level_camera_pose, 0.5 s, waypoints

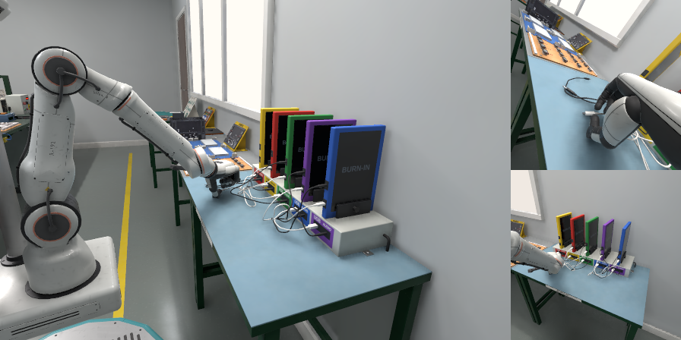R -124 441 1086, 11 92 38, 35 -39 85, 4, tips 25 48 154, 25 86 157, 9 61 105, -14 57 94, -30 55 85. Base. Camera 452, 1 30 95, 100 -2 0
R469610521511592538535461585004t500500500i500500500m500500500r500500500l500500500 B500500500

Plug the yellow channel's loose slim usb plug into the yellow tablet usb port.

R469610522512592538535461585005t500500501
